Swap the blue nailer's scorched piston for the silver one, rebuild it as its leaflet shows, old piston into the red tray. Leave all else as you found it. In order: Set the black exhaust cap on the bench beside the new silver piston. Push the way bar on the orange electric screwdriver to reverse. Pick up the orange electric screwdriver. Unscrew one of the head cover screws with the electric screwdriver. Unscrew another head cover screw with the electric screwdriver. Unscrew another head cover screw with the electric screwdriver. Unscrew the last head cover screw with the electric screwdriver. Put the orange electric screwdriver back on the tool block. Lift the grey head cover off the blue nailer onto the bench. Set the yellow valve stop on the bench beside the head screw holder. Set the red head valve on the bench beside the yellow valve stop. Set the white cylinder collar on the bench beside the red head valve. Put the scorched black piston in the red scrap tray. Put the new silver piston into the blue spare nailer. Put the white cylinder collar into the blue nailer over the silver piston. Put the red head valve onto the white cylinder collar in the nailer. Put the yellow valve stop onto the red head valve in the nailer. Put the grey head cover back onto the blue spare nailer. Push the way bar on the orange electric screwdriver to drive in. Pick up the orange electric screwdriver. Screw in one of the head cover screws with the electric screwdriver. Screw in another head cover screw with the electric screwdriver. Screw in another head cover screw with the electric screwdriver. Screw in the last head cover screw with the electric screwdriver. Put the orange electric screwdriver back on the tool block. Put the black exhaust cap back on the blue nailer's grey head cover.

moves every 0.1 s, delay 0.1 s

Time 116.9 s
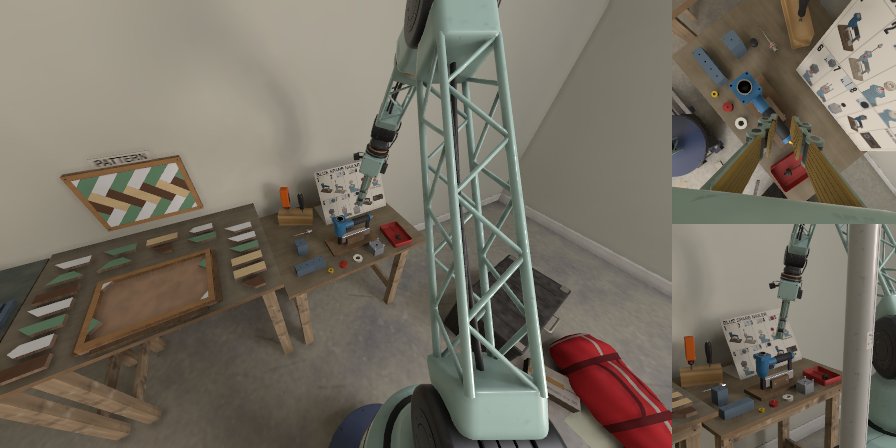C541 R526655470482598506530500595028e542496377 E482541

R446500511501482503500
R446501511501482503500
R448507510500482503500
R452514509500482503500
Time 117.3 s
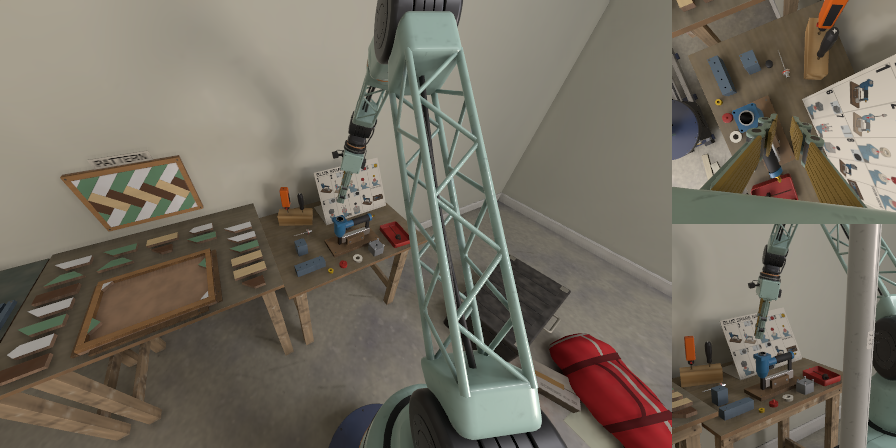C541 R504655475479598500503501600028e530503382 E482541

R457522508501483504500
R460532509501485504500
R467541508501488503500
R474548505501490502500
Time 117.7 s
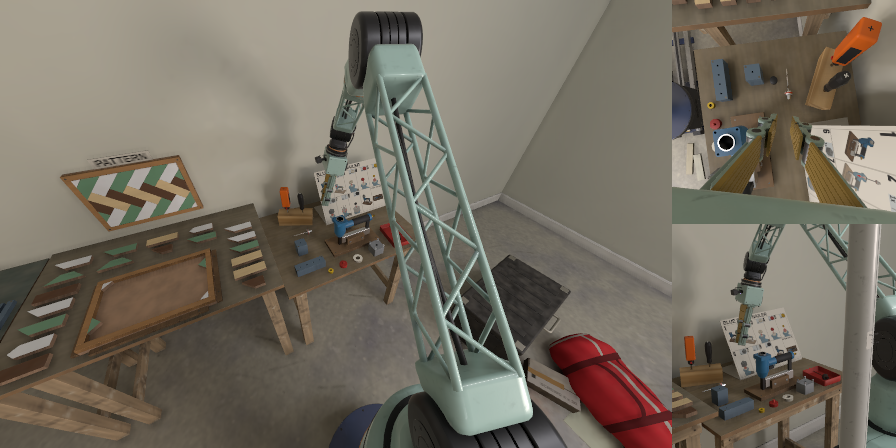C541 R486666479477597494479501598028e520518390 E482541

R480550503501491502500
R484549503501492502500
R487542503501493502500
R491531502501495502500
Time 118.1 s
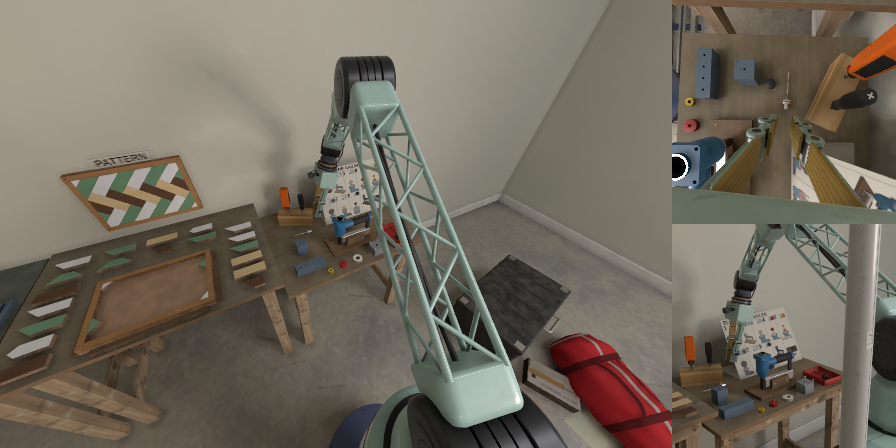C541 R477686480477597490465502594028e515534398 E482541

R496518501
R499507501
hold
R501500500501500500500
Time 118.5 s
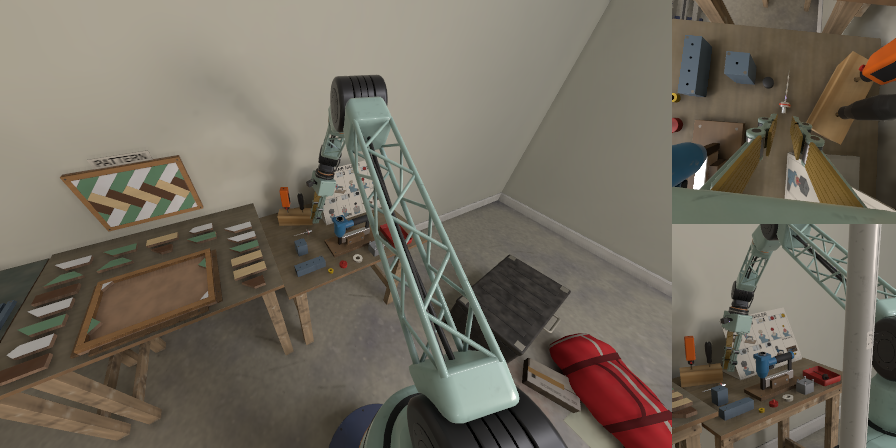C541 R475692481476597490462501593028e514537400 E482541

hold
hold
hold
R498508499
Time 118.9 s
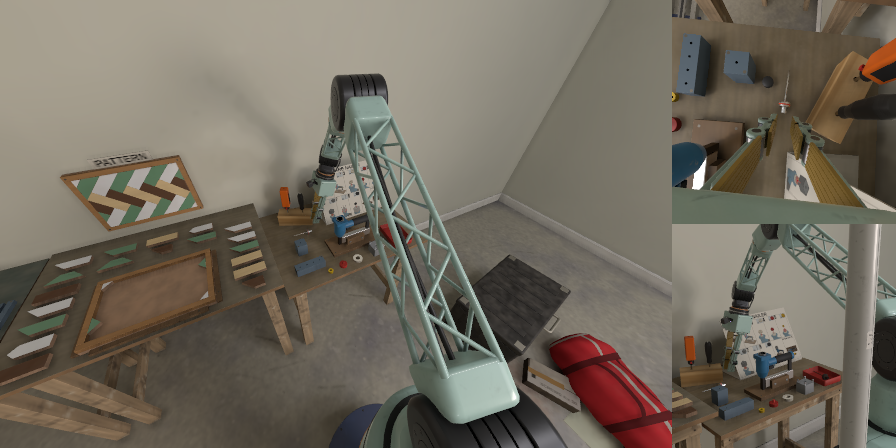C541 R475693481476597490462500593028e514537399 E482541

R496518498
R494528497500499500500
R494531496
R494527497
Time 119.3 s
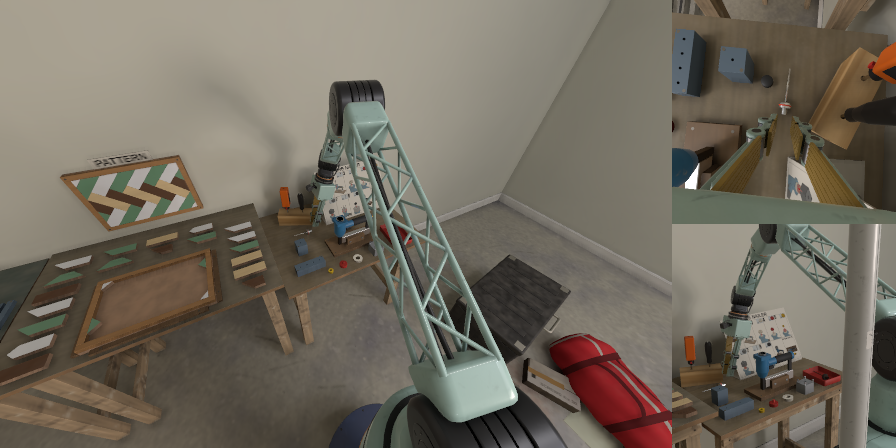C541 R473701480476597490461501592028e512543402 E482541

R495521497
R496515498
R497512498
R498508499
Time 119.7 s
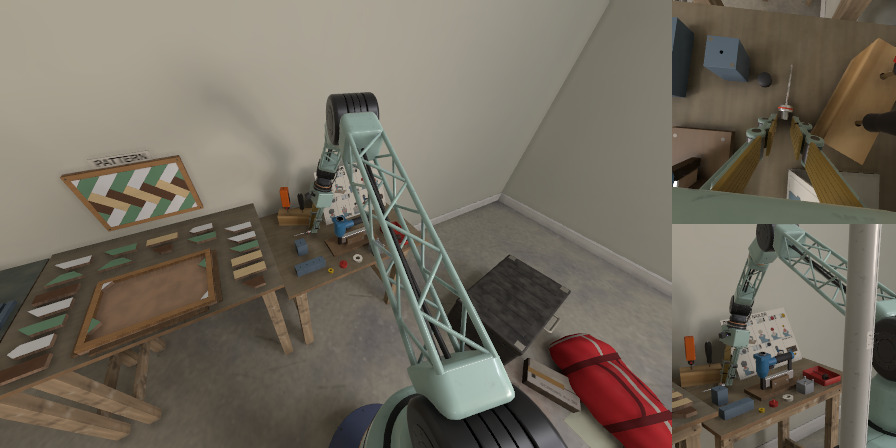C541 R471710479476597490461500592028e511548403 E482541

hold
hold
R500500500500499500479
hold
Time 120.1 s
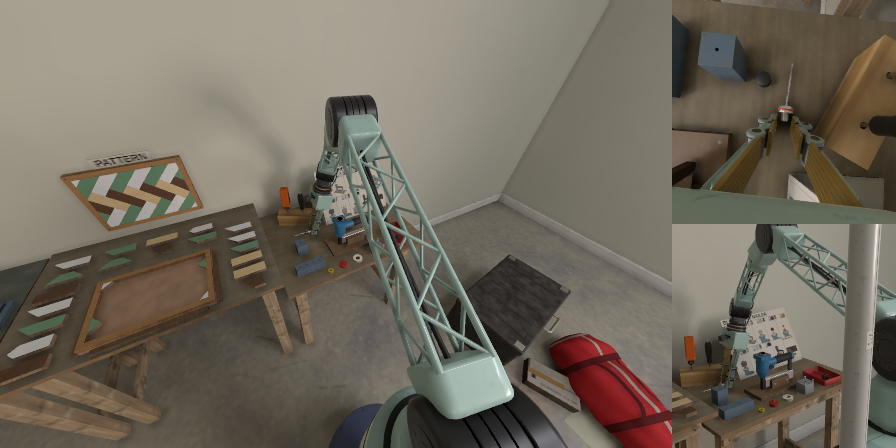C541 R471711479476597490461500592028e511548404 E482541

R500500500500500500500
hold
hold
hold
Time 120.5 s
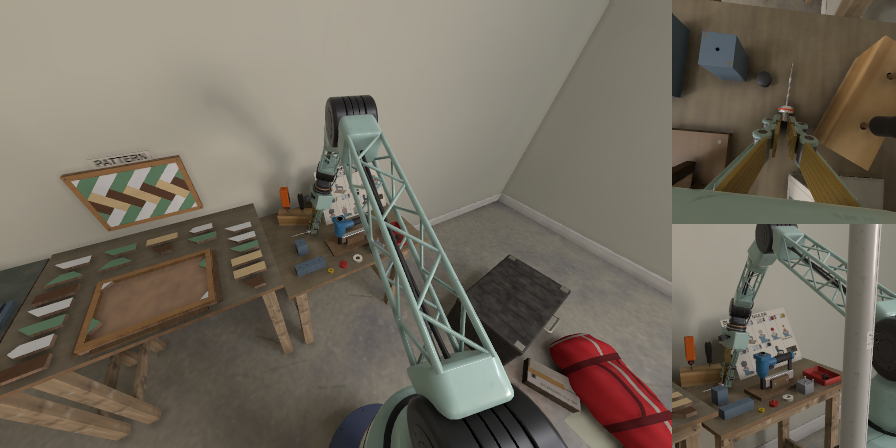C541 R471711479476597490461500592013e511548404 E482541

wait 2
R500493500
R500486500
R500475500501501498500
R500468500501501497500
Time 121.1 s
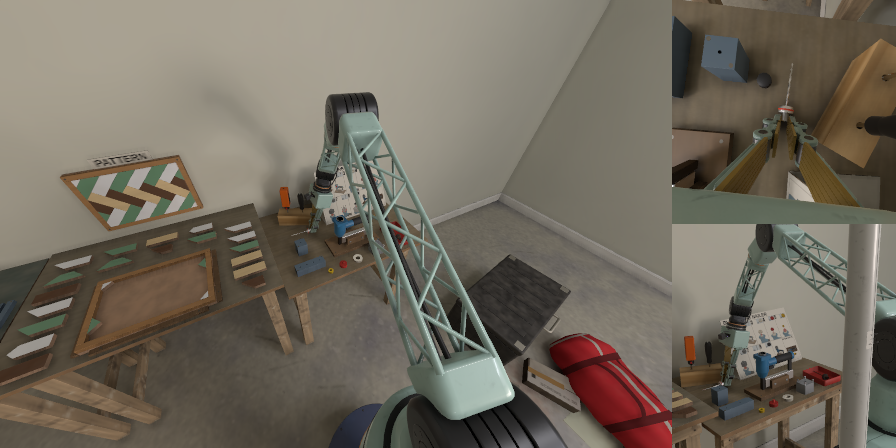C541 R471705479477597491462499592012e511544402 E482541

R501457500502501494500
R502453499502502492500
R503457498503504487500
R504463498504505483500
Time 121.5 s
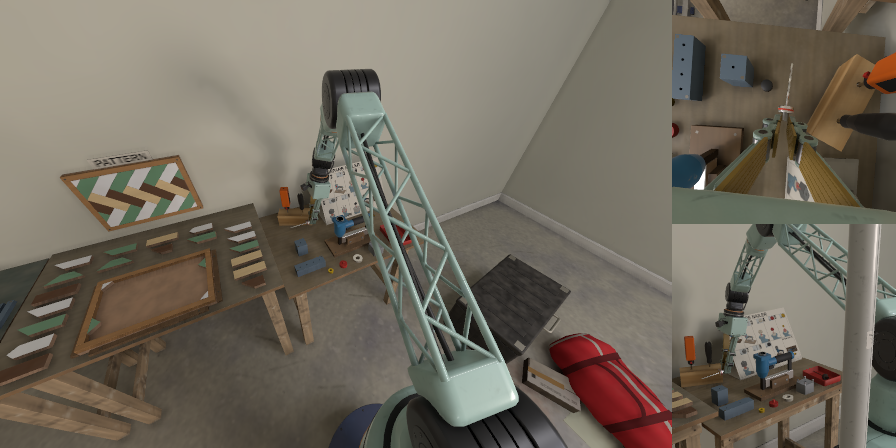C541 R472689479484599495464499593012e507528394 E482541

R503467497505505481500
R503465497506505480500
R504465497506505479500
R504465498505506479500
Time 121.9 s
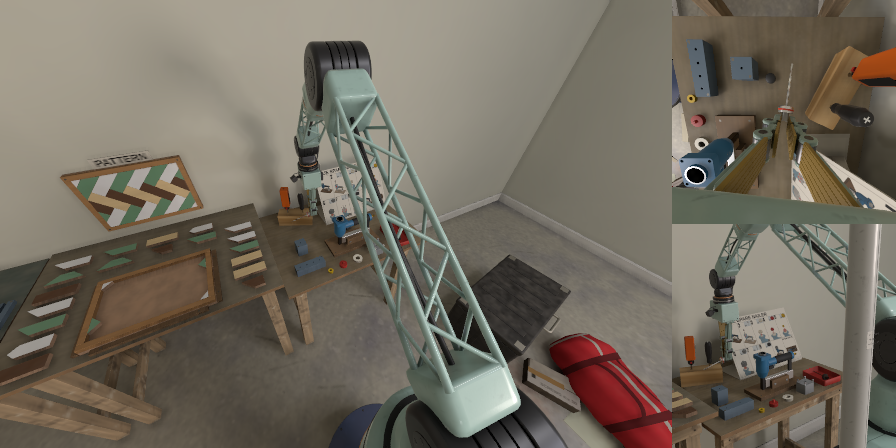C541 R474672477511599504472499596012e497518385 E482541

R504466498504506479500
R504466498504506479500
R505467497504506479500
R505468496504506479500
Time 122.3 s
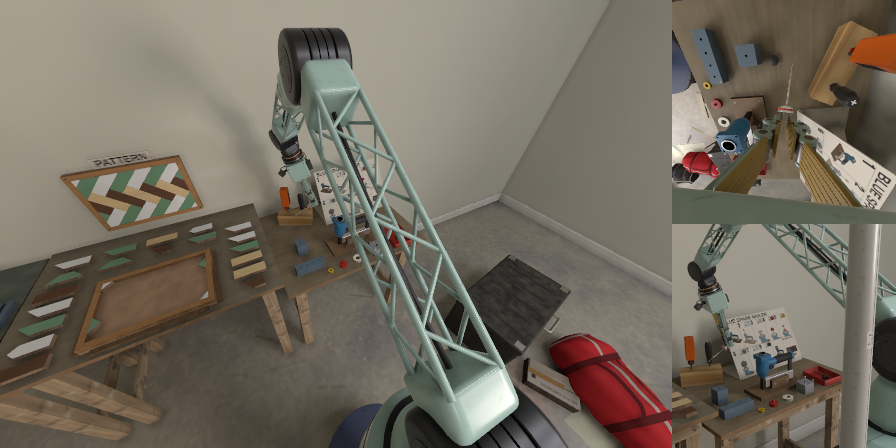C541 R475659476534594507480500598012e487517379 E482541

R507470495504506478500
R507472495503506478500
R508476494502506478500
R510478493502506478500
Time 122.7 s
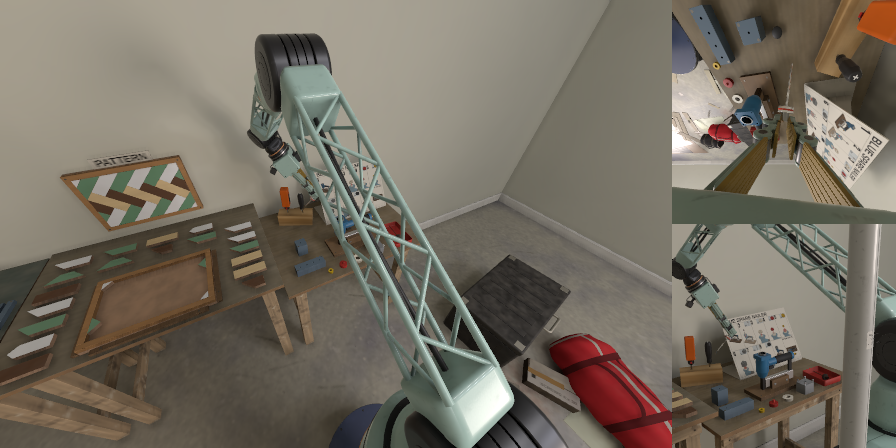C541 R479645474561579507489500599012e477521377 E482541

R514478489502506478500
R517477485501506478500
R524482481500506478500
R528487477500507478500
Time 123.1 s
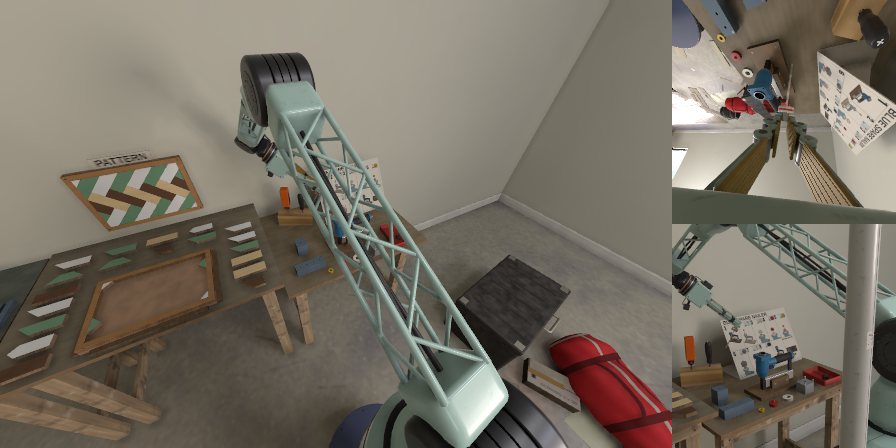C541 R484637469579562504496500600012e471527377 E482541

R532493473500507479500
R532498472499507479500
R530501475498506481500
R524503480498506483500
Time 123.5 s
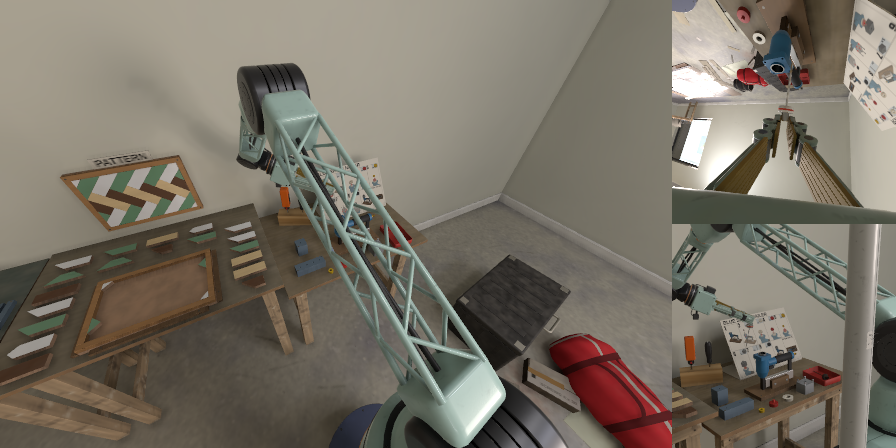C541 R498634457592538497503500600012e469532379 E482541

R515508486499505489500
R507513494
R503509498
R501504499
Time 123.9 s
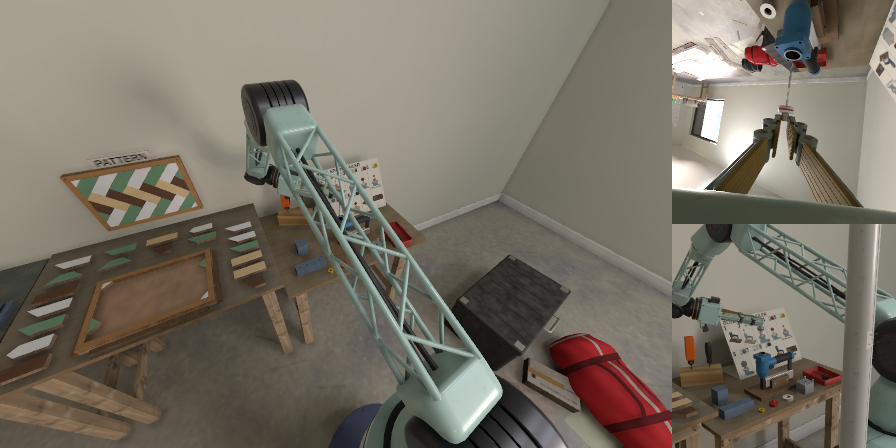C541 R503637452596526492508500600012e468539382 E482541

hold
hold
hold
hold
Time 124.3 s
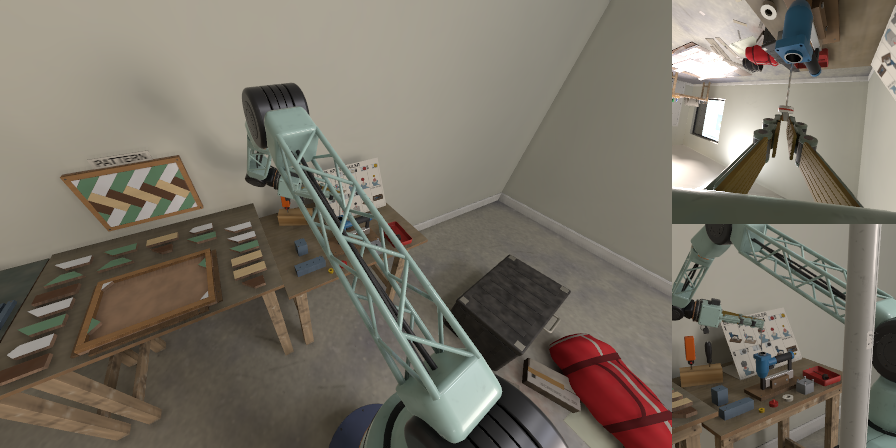C541 R503638452596526492508500600012e468539382 E482541

R501504500500500502500
R502508500501500504500
R502515500501500505500
R502522500501500505500
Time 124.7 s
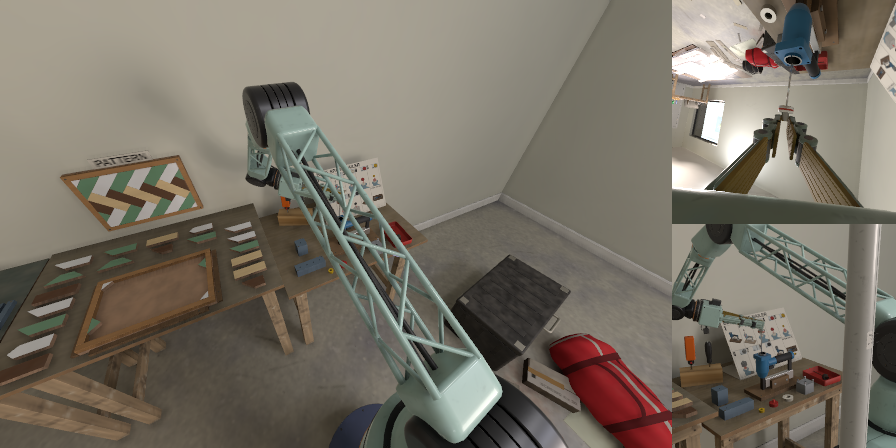C541 R504640452595529492508500600012e469538383 E482541

R501528500
R501529500500500502500
R500529500
R500528500
